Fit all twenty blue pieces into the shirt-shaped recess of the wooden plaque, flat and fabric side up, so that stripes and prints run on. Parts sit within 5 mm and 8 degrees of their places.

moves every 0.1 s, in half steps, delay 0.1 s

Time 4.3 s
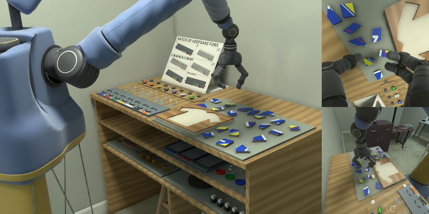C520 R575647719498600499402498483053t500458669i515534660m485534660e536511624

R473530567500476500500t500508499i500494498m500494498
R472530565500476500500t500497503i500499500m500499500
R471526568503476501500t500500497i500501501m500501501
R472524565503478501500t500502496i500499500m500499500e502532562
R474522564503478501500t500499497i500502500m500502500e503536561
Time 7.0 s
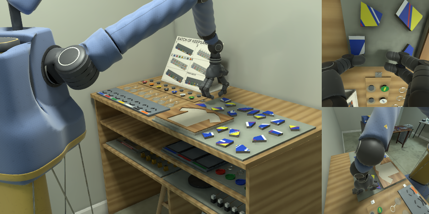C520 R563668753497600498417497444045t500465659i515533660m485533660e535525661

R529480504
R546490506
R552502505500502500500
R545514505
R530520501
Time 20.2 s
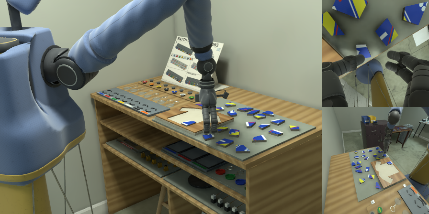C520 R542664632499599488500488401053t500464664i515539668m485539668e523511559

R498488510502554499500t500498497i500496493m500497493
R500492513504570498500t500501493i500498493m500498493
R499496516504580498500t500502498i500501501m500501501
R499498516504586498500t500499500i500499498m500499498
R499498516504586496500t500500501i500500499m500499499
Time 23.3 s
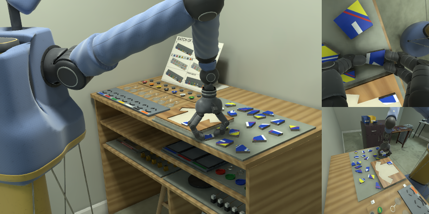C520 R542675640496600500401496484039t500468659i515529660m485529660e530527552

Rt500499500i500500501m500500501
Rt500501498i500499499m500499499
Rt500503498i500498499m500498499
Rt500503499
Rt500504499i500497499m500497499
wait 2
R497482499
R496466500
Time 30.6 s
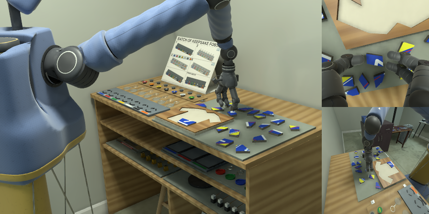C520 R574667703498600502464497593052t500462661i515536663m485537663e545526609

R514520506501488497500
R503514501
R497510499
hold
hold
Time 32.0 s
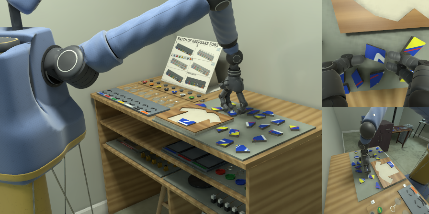C520 R579673705498600503453497588052t500462661i515536663m485537663e546528614

R496506497
R497502499
hold
hold
R497498499t500501499i500498497m500498497
Rt500506498i500495497m500495497
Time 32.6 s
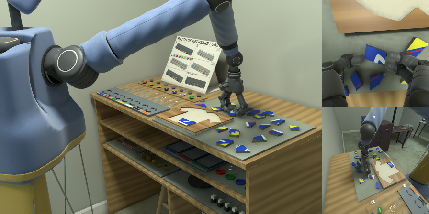C520 R579675705498600503453497588051t500462661i515536663m485536663e546529614

R500498500i500495498m500495498
Ri500496499m500496499
Rt500498501i500499500m500499500
Rt500500501i500498499m500498499
hold
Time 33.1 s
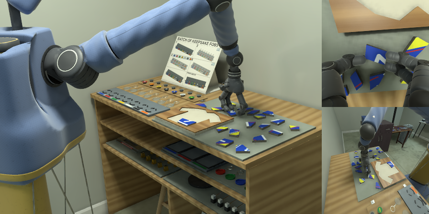C520 R579675705499600503453497588044t500466659i515532660m485532660e546529615

Rt500502498i500498499m500498499
R496498497
hold
R496496497t500503499i500496500m500496500
R497482499
R497468499
R492456497500496500500i500497499m500497499
R486452494500486500500e487474493
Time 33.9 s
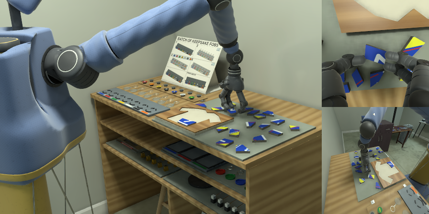C520 R579670705498600503452497588043t500465659i515531660m485531660e545527613

R468458485500464500500e483468493
R448470477500440500500
R432484467500420500500
R422490460499408498500
R418494460499402498500
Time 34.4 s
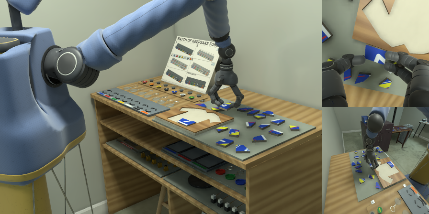C520 R565664698498600502411497546043t500465659i515531660m485531660e539516607

R415496460497402499500e475458499
R417496459498402501500e473458500
R417496459500404500500e475464495
R418498460500404500500e477468494
R422500460500408500500e479472495
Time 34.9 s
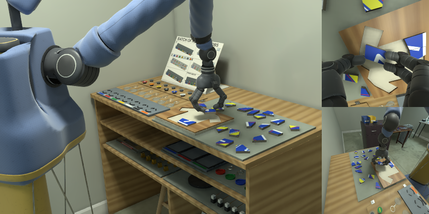C520 R545664689499600500406499467043t500465659i515531660m485531660e533506606

R434502466500422500500e487480495
R448506477501440502500e494492496
R468510485500464500500e503502501
R483510493500484500500e508508503
R495506498e508510503
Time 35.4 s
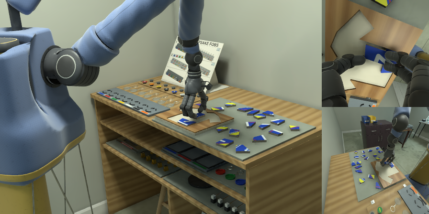C520 R532666682500600500438500422043t500465659i515531660m485531660e529501605

R497504499e507510501
R497500499
R497498499500500500500
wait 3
R497498499
R497500499
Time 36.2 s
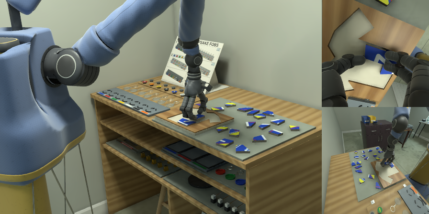C520 R532667682500600500438500422043t500465659i515531660m485531660e530502606

R496502500
R497506499
R497508499
R497508499
R496504497
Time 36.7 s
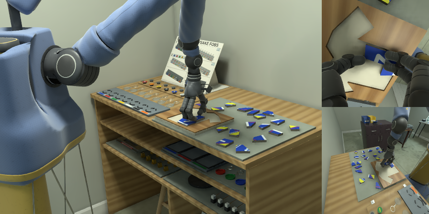C520 R532670682500600500438500422043t500465659i515531660m485531660e531503607

R497502495
hold
hold
hold
R497496499t500502499i500498499m500499499
R497494499t500499500i500499500m500499500
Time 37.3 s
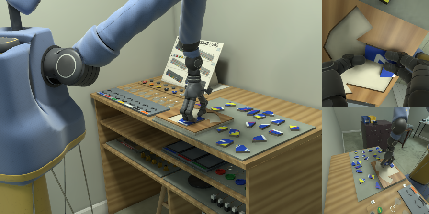C520 R532670682500600500438500422043t500465659i515531660m485531660e531503607

R497488499t500499502i500502500m500502500
R497484499
R503480496t500499501i500505501m500504501
R513480494500504500500t500500499
R538482488500512500500i500502500
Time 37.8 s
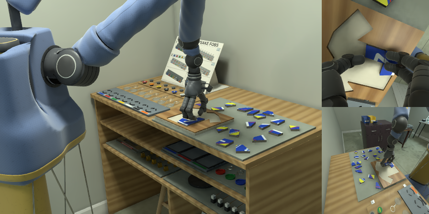C520 R533667681500600500437500422048t500464660i515535661m485534661e530502604

R568488480500520500500t500500499m500501500e505508473
R593492472500526500500e507514470
R606496465498530501500t500499500e513522471
R610498465498532501500e514526475
R610496465499534498500e515526481
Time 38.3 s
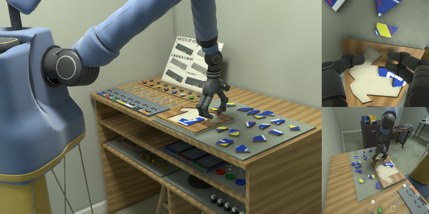C520 R558666674498600500420498439049t500464659i515535661m485535661e531505596

R610496465499534498500e518528487
R612496464499532498500
R612498464497532499500
R610498465497532499500
R612496464499532498500
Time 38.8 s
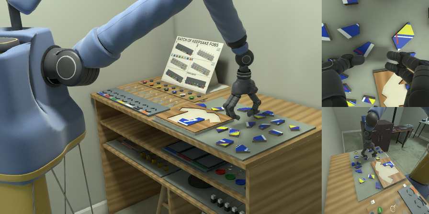C520 R588666664497600499406497466049t500464659i515535661m485535661e535512593

R612496464499534498500
R611496463499534498500
R609498464499532498500e528544524
R608500466499532498500
R605502468499530498500
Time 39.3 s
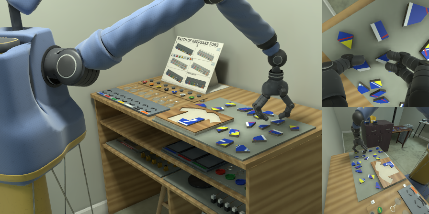C520 R619666655496600500400496496049t500464659i515535661m485535661e542522596

R589508472499526498500
R566516476499520498500
R538520488501512497500
R514522493
R501516497
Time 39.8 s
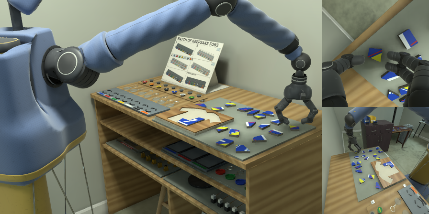C520 R635671650495600501401495512049t500464659i515535661m485535661e547532601

R498508501
R496502502499500498500
hold
hold
hold
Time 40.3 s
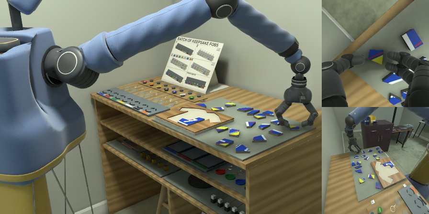C520 R635673650496600500401496512049t500464659i515535661m485535661e547533601

R496504500t500505499i500495499m500495499
R496510500
R496508500
Rt500506500i500495500m500495500
Ri500495500m500495500
Rt500504500i500495500m500495500
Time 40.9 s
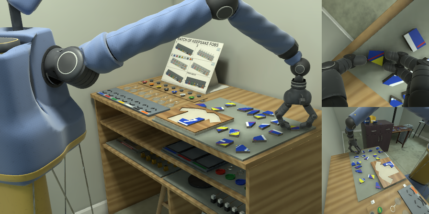C520 R635675650496600500401496512035t500471659i515529660m485529660e548534601

R496496497t500503500i500495500m500495500
Rt500498500i500500501m500499500
Rt500500499i500499500m500499499
Rt500501498i500499499m500498499
hold
Rt500503499i500497499m500497499
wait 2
R497482499
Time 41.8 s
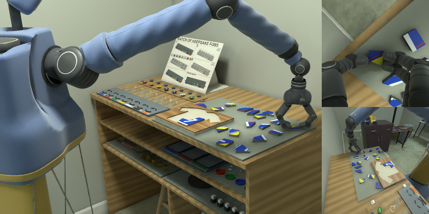C520 R634675650496600500401496512031t500472658i515525660m485525660e548534601

R496466500500502500500
R490454503
R480452505500504500500
R454458516500508500500
R427470529499514498500
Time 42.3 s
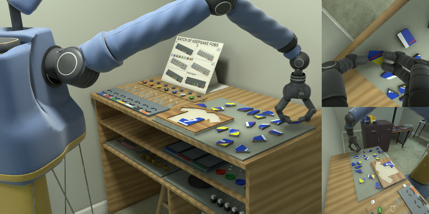C520 R633667651496600501401496514031t500472658i515525660m485525660e546529599

R403482539499520498500
R390492544500522500500
R384496544500524500500
R383496547500524500500e496500478
R383496547501524502500
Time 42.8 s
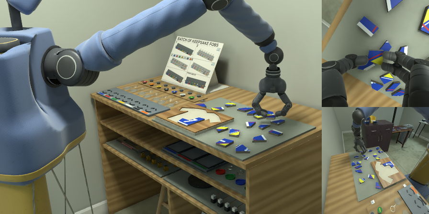C520 R608664661499600501405498531031t500472658i515525660m485525660e541525587

R383496547499524503500
R383496547498524501500
R383496547500522500500
R385498546500522500500e506508508
R385498546501524502500e507506519
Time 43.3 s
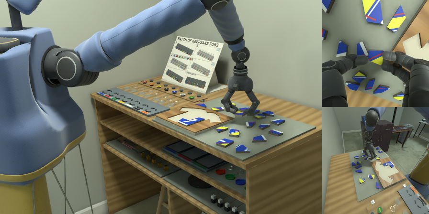C520 R575664675500600501415500553031t500472658i515525660m485525660e540524584

R385498546499524503500
R390500544501522502500
R406504536501518502500
R428506527501514502500
R457508517501508502500
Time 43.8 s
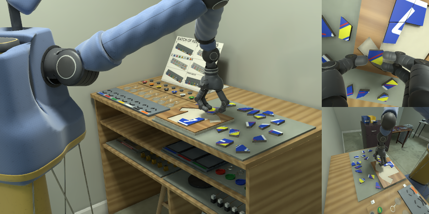C520 R550664685501600500426500568031t500472658i515525660m485525660e542524590

R479510508501504502500
R492508502
R496504500
R497500499
hold
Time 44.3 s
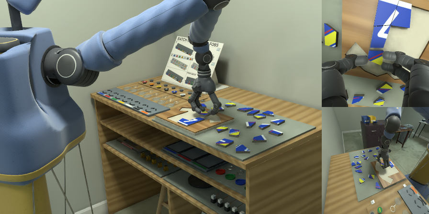C520 R544667688500600500429500571031t500472658i515525660m485525660e543525594

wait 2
R497498499
R497500499
R496504500
R496506500
R497506499
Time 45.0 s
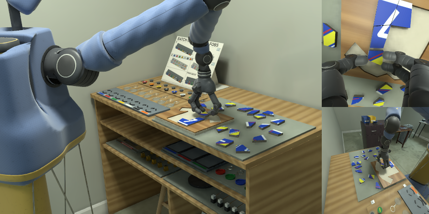C520 R543668688500600500429500571031t500472658i515525660m485525660e543526594

R497504499
R496504497
R497502495
R497500495499498498500
hold
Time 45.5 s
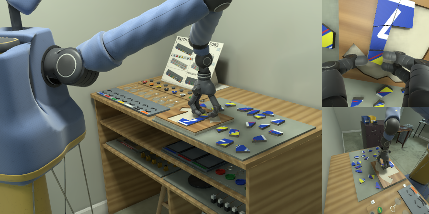C520 R544670688500600500429500571031t500472658i515525660m485525660e543526594

R497498499500500500500
hold
hold
hold
Rt500502499i500498500
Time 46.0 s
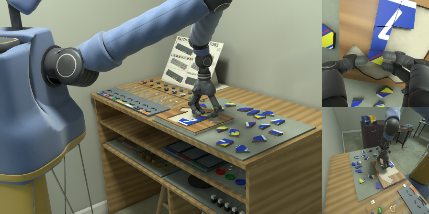C520 R544670687500600500429500570031t500472658i515525660m485525660e544526594

R497494499t500501500i500499500m500499500
R497488499t500499500i500501500m500501500
R497484499t500498500i500503500m500502500
R503480496t500496500i500504500m500504500
R512480492t500498500
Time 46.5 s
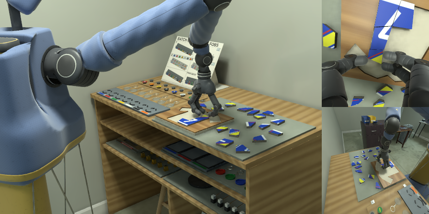C520 R544669687500600500429500570033t500471658i515527660m485526660e543526594

R536482482500498500500i500502500
R562486472
R582492459501498502500m500501500e498512461
R593496454
R599496453500498500500
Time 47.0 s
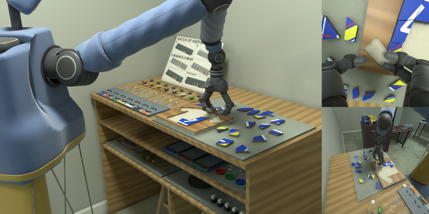C520 R562666679498600501428498569038t500469658i515529660m485529660e542527584

R599496453500496500500
R601496452
R601496452501498497500e501506493
R599498453501498497500
R593502454
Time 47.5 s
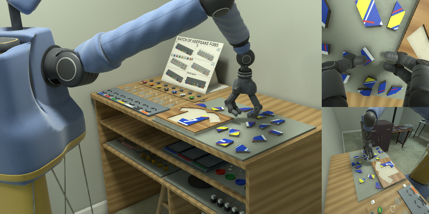C520 R586666668497600502426497567038t500469658i515529660m485529660e541529579

R579510461500498500500
R561516470
R536520482
R513522491
R501518497
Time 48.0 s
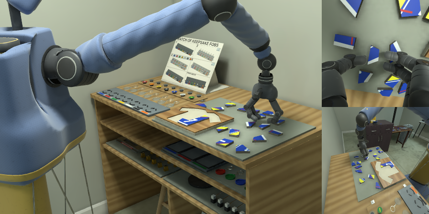C520 R603670660496600502425496566038t500469658i515529660m485529660e543532580

R497512499
hold
hold
hold
Rt500502500i500499500m500499500
R497498499t500504499i500497499m500498499
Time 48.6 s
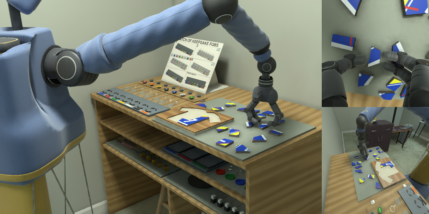C520 R603673660497600502425496566038t500469658i515529660m485529660e544534580

R497500499t500501500i500499500m500499500
R496502497t500502499i500498499m500498499
R496504497t500499500i500501500m500499500
R497504499
R497502499t500499501i500501501m500500501
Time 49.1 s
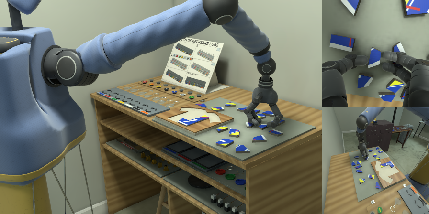C520 R603675659497600502425496566034t500471658i515528660m485527659e545535581

R497500499
hold
hold
hold
R499496498500498500500t500505500i500494500m500495500
hold
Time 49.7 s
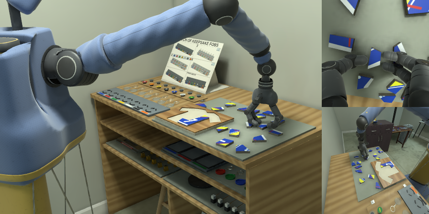C520 R603675659497600502425496566033t500472659i515527661m485527660e545535581

Ri500494500m500495500
Rt500503500i500494500m500495500
Ri500494500m500495500
Rt500503500i500494500m500495500
Rt500499499i500499499m500499499
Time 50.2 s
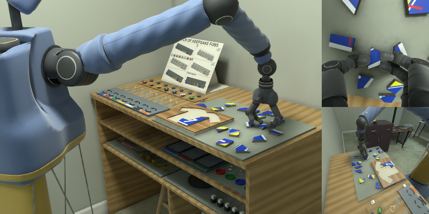C520 R604675659497600502425496566021t500476659i515519661m485520661e545535581

R497496499t500501498i500498498m500499499
Rt500502498m500499499
Rt500504499i500497499m500498500
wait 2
Rm500497499
hold
R497496499
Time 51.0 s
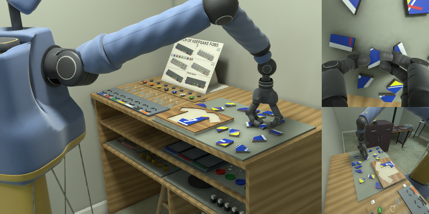C520 R604675659497600502425496566020t500476659i515518660m485519660e545535581

R497482499
R496468500
R492454502
R482452509e491478504
R460460527500502500500e493480508
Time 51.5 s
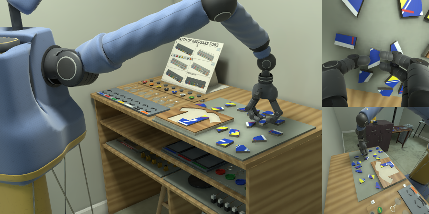C520 R602667660497600502425496566020t500476659i515518660m485519660e542531580

R437472545499504498500
R418484559499506498500
R404492568500506500500
R399496570498506501500
R399496570498506501500e508496543
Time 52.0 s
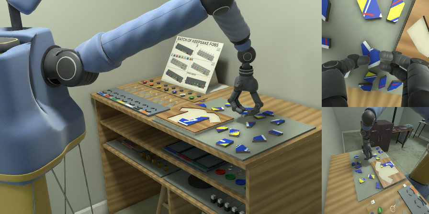C520 R581664676499600501428498570020t500476659i515518660m485519660e542528585

R399496570500506500500e506492548
R400496572500504500500
R401498570500504500500
R406500567500506500500
R420502555
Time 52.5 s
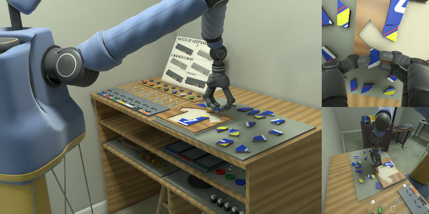C520 R555664695500600500432501573020t500476659i515518660m485519660e543523601

R436506543501504502500
R461508526
R481508512
R494506501
R497504499
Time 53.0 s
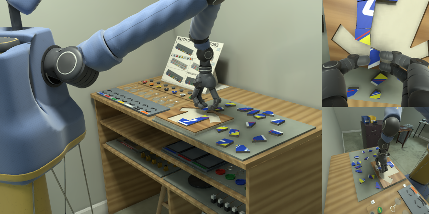C520 R546667701500600499433500574020t500476659i515518660m485519660e543522608

hold
hold
hold
R497498499
R497500499
R497502499
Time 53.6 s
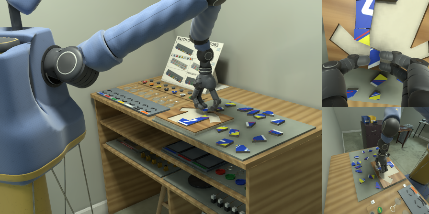C520 R546668702499600500433500574020t500476659i515518660m485519660e543523608

R498504501
R498504501
R497504499
R497504499
R497506499
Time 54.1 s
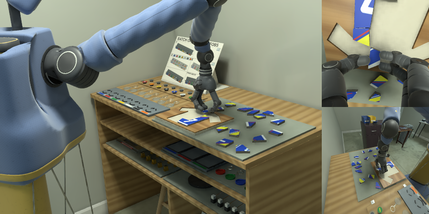C520 R546669702500600500433500574020t500476659i515518660m485519660e544524609

R497504499
R500502500502496499500
R500500500
R497500499
R497500499
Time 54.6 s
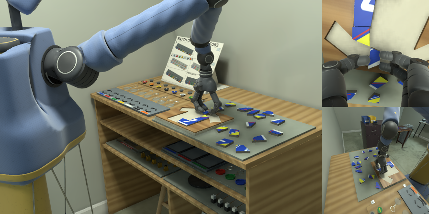C520 R547671702500600501432499573020t500476659i515518660m485519660e544525609

hold
hold
R497496499t500502499m500498500
R497494499t500501500i500499500m500499500
R497488499t500499500i500501500m500501500
R499482498t500498500i500503500m500503500
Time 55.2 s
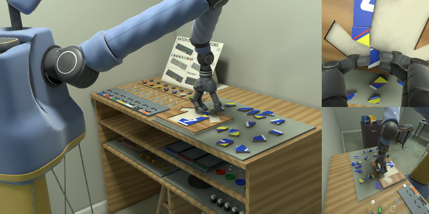C520 R547671702500600501432499573020t500476659i515518660m485519661e544525609

R502476495500496500500t500496500i500504500m500504500
R509476487500490500500t500493500i500510500m500509500
R532480466500476500500
R556486446500462500500t500497500
R575490427500448500500e495502440
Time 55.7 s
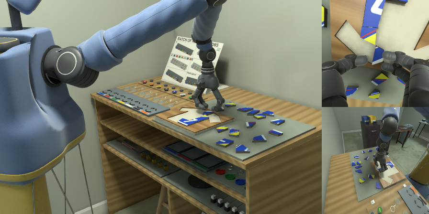C520 R550667699500600501426499567034t500470659i515527660m485527661e543523604

R585494415500440500500e491498442
R591496410500438500500e488494448
R591496410500436500500
R592496412499436498500
R592496412497436499500
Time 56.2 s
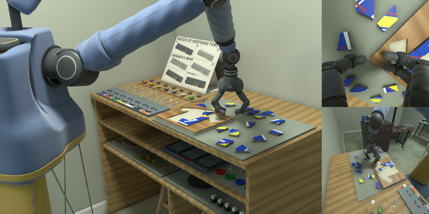C520 R576666675497600501401497513037t500469659i515529660m485529661e539521586

R591496410497436499500
R591496410500436500500e491480509
R590498411500436500500
R585502415499440498500
R572510429499450498500
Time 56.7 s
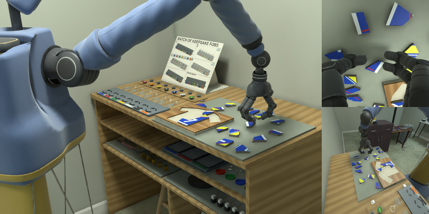C520 R598666653496600500408496461037t500469659i515529660m485529661e536516586

R556516446499462498500
R532522466499476498500
R513522485499488498500
R499518494
R497510499
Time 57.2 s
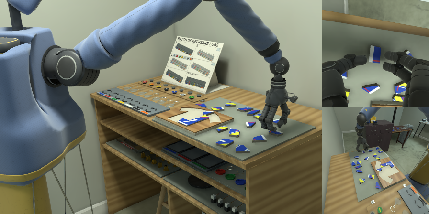C520 R611671641496600498425496434037t500469659i515529660m485529661e538518590

hold
R497498499
hold
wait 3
R498504501t500507500i500495500m500494500
R496510502
